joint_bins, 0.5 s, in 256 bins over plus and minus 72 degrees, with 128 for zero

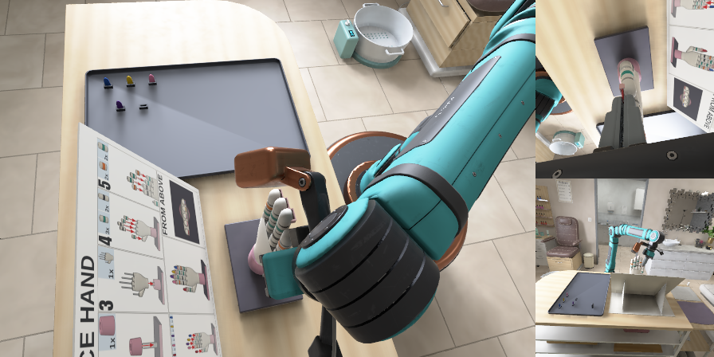R joints -33 4 84 -13 100 123, 599 286 211, -1 -26 -97, 100 -3 0, 1. Camera 723 382 692, -23 -42 -88, -96 26 12

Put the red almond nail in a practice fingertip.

128 128 128 128 128 128 42
